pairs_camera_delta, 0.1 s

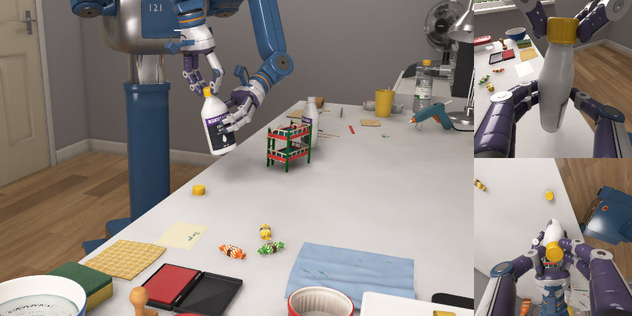R -67 -161 1181, 20 90 39, -71 -14 69, 20, tips 0 -18 144, 12 16 145, -12 20 146. L -40 -84 1217, -61 64 -47, -69 -13 72, 37, tips 0 32 145, 12 -21 146, -12 -23 146. Camera 444, 2 -95 -30

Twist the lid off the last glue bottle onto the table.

R: position x=+1 y=-1 z=+1 rotation rx=-2.0 ry=-9.6 rz=-4.1 grip=-15 thumb thumb_x=+0 thumb_y=+16 thumb_z=-6 index index_x=+0 index_y=-10 index_z=-4 middle middle_x=+0 middle_y=-15 middle_z=-5 | L: position x=+0 y=-1 z=+0 rotation rx=+0.0 ry=+0.1 rz=+0.1 grip=-15 thumb thumb_x=+0 thumb_y=-25 thumb_z=-9 index index_x=+0 index_y=+19 index_z=-7 middle middle_x=+0 middle_y=+19 middle_z=-6
